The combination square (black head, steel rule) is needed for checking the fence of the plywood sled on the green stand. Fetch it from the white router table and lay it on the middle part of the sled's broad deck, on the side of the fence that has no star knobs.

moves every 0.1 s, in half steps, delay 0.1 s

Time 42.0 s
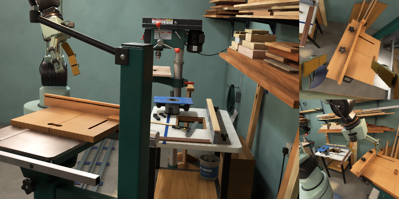C513 R417570642534590473481478404176e371429763

hold
R515504507501496498500
R538510516502490497500
R563516526505484496500
R582518538506480495500
R594522545509476492500
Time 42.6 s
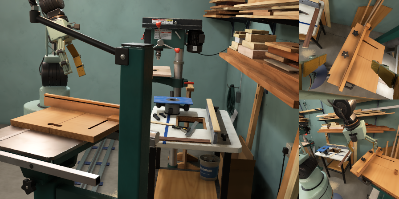C513 R426572646537590478489480403176e371428760

R597524552510474490500
R597524554509474489500
R596522559509472489500
R595524560510472490500
R593526559511472489500
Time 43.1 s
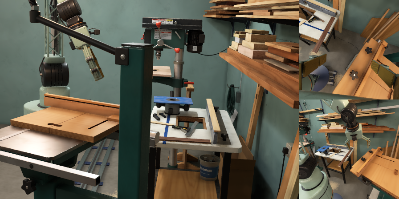C513 R451578660544590492510486401176e374429751

R592526564511474489500
R588526565510474490500
R587526567510474490500
R587528567510474490500
R583530569510474490500
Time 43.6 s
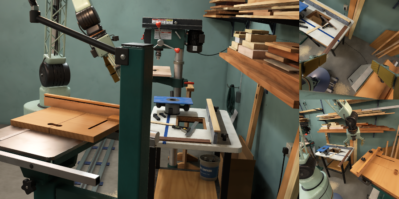C513 R475586677547588509532493405176e384430740

R582530571509474492500
R581532572509474492500
R581532572509474492500
R580534574508476493500
R575536576509476495500
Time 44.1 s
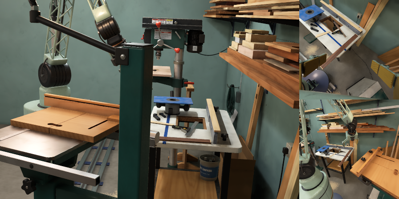C513 R496594695545586524552496415176e399433730

R574538577508476493500
R571540575508476493500
R569542578506476495500
R569544578506478495500
R567546577506478495500
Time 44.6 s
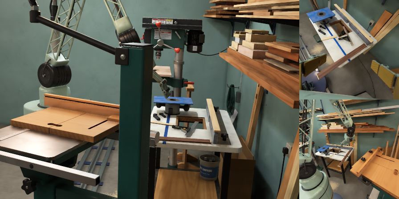C513 R515605715539584537570499428176e420439724

R563548579505478496500
R564552577505478496500
R561554578505478496500
R561556575504480495500
R561560575504482495500
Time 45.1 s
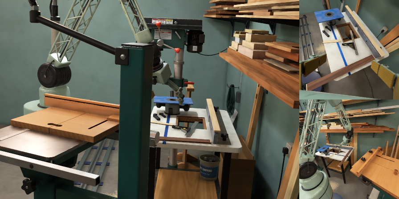C513 R532618735531583547583501444176e443449723

R557562574504482495500
R554566571504482495500
R552570570502482497500
R550572569501484496500
R544574567501486496500
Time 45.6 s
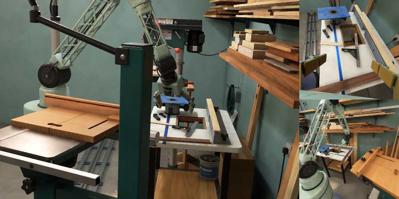C513 R546636755522582553592501460176e467463727

R538574565502488497500
R531566554502490497500
R521554541501494498500
R513532525500498497500
R507514510
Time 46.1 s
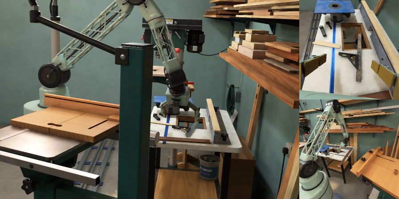C513 R555653769517582555595501469176e486478733

hold
hold
R502502501
R505510514
R511522529
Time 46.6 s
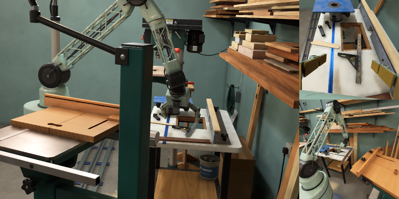C513 R555654770518582555595500469176e487479734

R517536541
R517542543
R514544538
R511538531
R509530522
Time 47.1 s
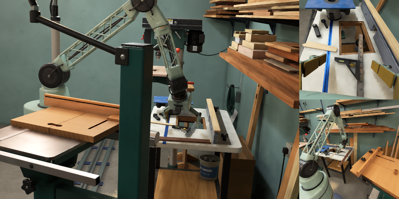C513 R559664780517582555595501470176e495486740

R505520514
R502510507
hold
hold
R500500500500500500460
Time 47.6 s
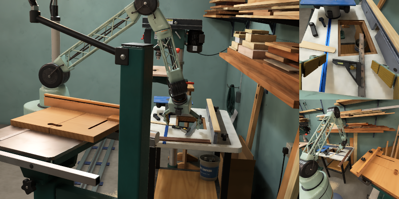C513 R560667782518582555595500469176e498490742

R500500500500500500460
R500500500500500500460
hold
R500500500500500500460
R500500500500500500460
R500500500500500500460
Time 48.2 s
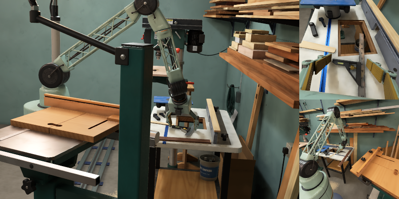C513 R560667782518582555595500469137e498490742

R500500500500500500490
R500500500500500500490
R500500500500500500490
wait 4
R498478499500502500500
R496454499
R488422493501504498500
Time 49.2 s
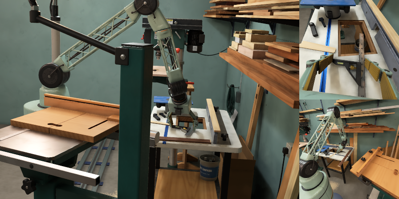C513 R560666782518581555595500469132e497489742

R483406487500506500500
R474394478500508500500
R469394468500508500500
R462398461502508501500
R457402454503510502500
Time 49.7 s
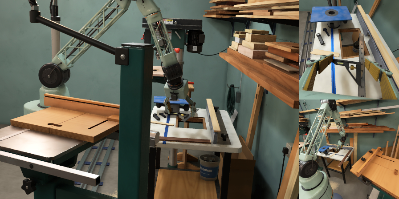C513 R554642778523581553592499462132e479470741

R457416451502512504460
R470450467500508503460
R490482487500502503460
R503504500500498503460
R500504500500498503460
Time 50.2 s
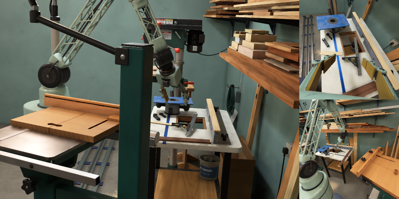C513 R546625769528581552589499454107e461456738

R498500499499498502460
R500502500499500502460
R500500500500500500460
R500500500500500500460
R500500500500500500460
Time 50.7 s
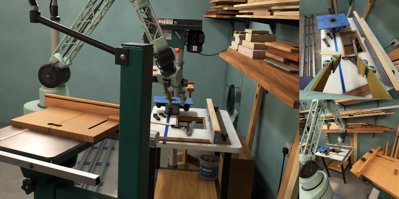C513 R546625769526582551589500455064e461457738

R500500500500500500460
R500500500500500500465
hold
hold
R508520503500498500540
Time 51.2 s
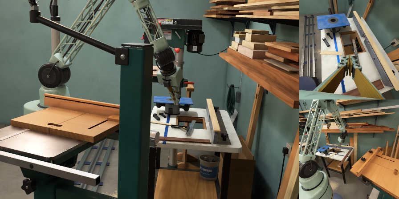C513 R546625769526582552589500455000e461457738

R515540509500496500540
R521556511500492500540
R521558511497486500540
R523558510497484500540
R523560513497482500540
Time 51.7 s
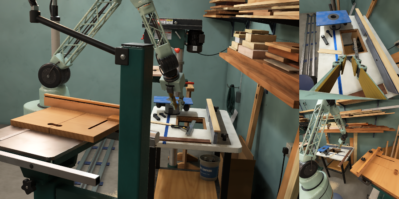C513 R550635771523582553592500460032e472464738

R520558513498482499540
R521558516498484499540
R517552518498488499540
R510542520500494500540
R505522514500498500540
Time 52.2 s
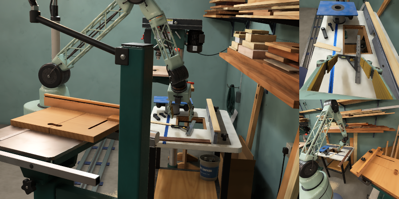C513 R555651775513583554597501475104e486478738

R501508506498500499540
R500498500500502497540
R500498500500502497529
R501500498500500500500
R500500500
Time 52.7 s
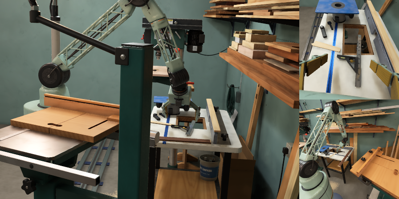C513 R556654776514583554597500476175e489480739

hold
R500504503
R505520514
R509540527500502500500
R511554539
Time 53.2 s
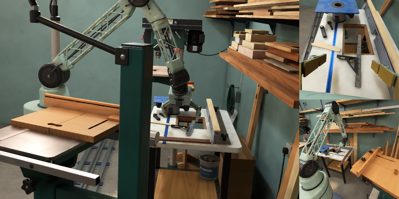C513 R556655777513583554597500476176e490481740

R510556540
R508544532
R506532522
R503514510
hold
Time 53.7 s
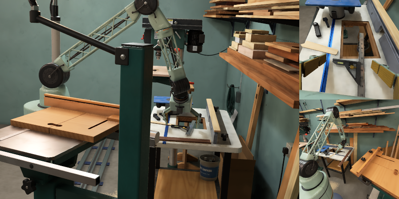C513 R559667786513583554597501476176e498490745

hold
R500498500500500500460
R500500500500500500460
R500500500500500500460
R500500500500500500460
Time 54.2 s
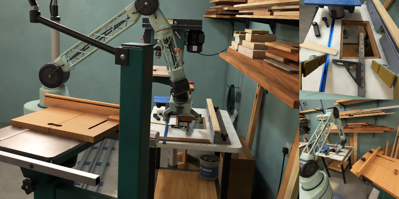C513 R559668786513583554597500476175e499490745

R500500500500500500460
R500500500500500500460
R500500500500500500460
R500500500500500500490
R500500500500500500490
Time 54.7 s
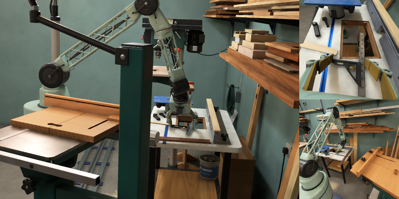C513 R559668786513583554597500476132e499490745

R500500500500500500490
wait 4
R500484500
R498466499
R495450496
R496448495
R495466496
R498486499
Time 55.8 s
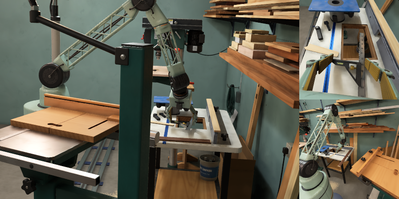C513 R558659786514583554597500475132e493484746

hold
hold
R497478498
R494454495500502497500
R484426488500504497500
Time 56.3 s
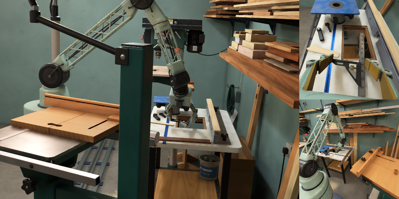C513 R558657786513583555597501476132e492482745

R477412480498506499500
R468404470500508500500
R461404462502508501500
R458406453502510501500
R455410447500512503500
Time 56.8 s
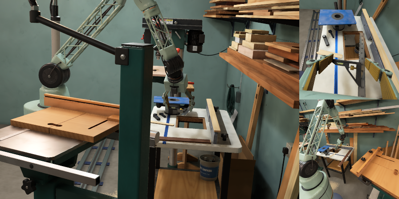C513 R551635780519583553595498469132e473465743

R451416439500514503500
R449420435500514503500
R450426431500514503500
R449430428499516504500
R449434425499518504500
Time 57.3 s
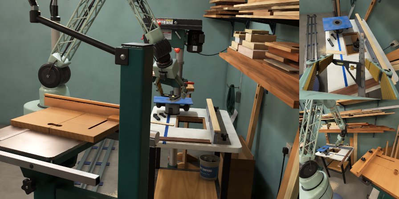C513 R538613764526582551590499456132e448449738

R446436423499518502500
R447438421499518502500
R447442419499520502500
R448446417498522503500
R446448416498522503500
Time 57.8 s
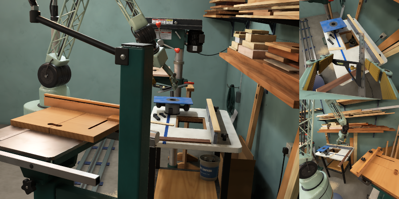C513 R525596744534582546580500440132e423438735

R446450413498522503500
R444454412498522503500
R444456412498522503500
R443458410498522503500
R443462410498524503500
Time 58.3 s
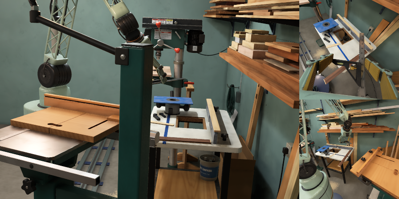C513 R510583721543582538566500425132e402433737

R444466409498524503500
R442468408496524502500
R441470406496524502500
R441474406498526503500
R440476404498526503500
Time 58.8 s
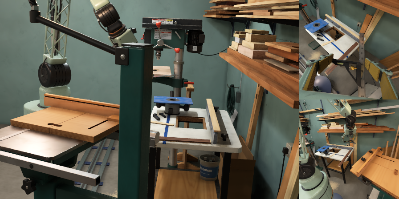C513 R495574698550582528548501413132e389430740

R440480404496526505500
R439482405496526505500
R439484405496526505500
R438488404496526505500
R435490404496524502500
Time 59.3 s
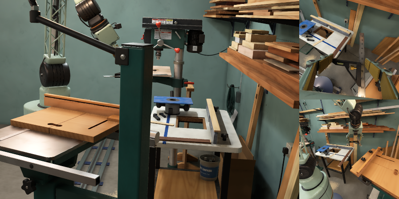C513 R479569673555582517527501404132e382430740

R436494406496526502500
R435498404498526503500
R435500404496526505500
R435502404496524505500
R432506408496524505500
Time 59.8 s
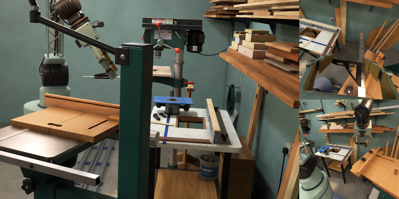C513 R462568649557582504505502400132e380430736

R432510408496526502500
R431512406496526502500
R430516408496524502500
R428520410496524505500
R429524412495522504500
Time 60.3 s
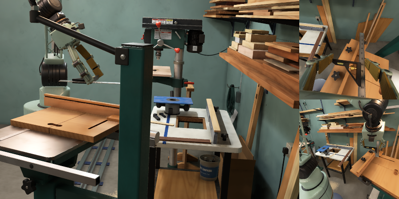C513 R445570625557582492485501401132e378432726

R429530415496522502500
R432540415496522502500
R433550420498520503500
R441560432499518504500
R451568442498516506500
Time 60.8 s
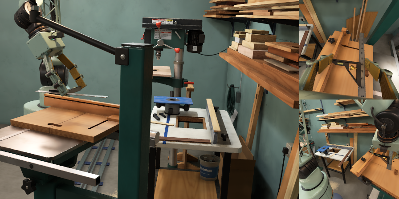C513 R427579604555581482468501405132e375435710

R469564461499514504500
R481552478499510504500
R490528490
hold
hold
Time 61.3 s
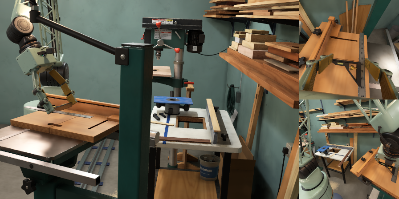C513 R419593594552582478459501409132e373440697

hold
R502518507
R506534512
R505540509
R501534506
